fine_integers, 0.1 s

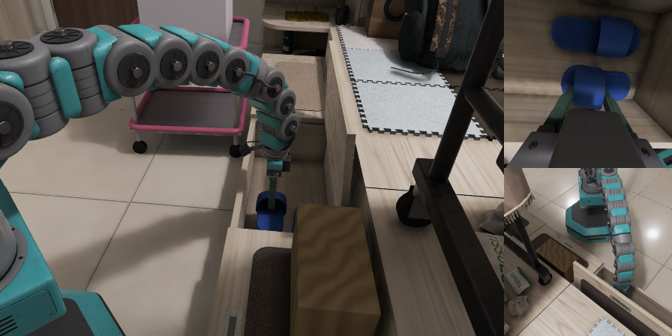R 731 88 132, -4 -4 -100, -70 -71 6, 52. Camera 122 -523 853, 53 61 -59, 77 -64 3
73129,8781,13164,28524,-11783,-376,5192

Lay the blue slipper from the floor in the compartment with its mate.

73268,8833,9637,28558,-11810,-263,4578
